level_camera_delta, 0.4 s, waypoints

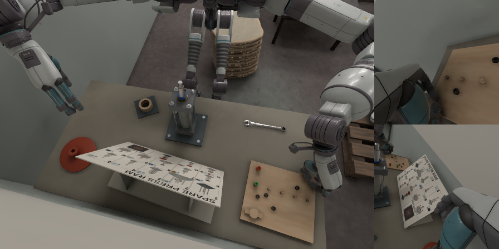R -390 485 349, 0 100 0, 47 0 -89, 87, tips 21 4 153, 34 111 155, 10 111 155. L 409 779 132, 0 100 0, -47 0 88, 0, tips 24 -43 133, 27 -72 134, 9 -54 89. Base. Camera 789, -5 90 44, 100 6 0

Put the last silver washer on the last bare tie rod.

R500500500500500500499t500500500i500500500m500501500 L500495500t500497500i500502500m500500497 B500500500
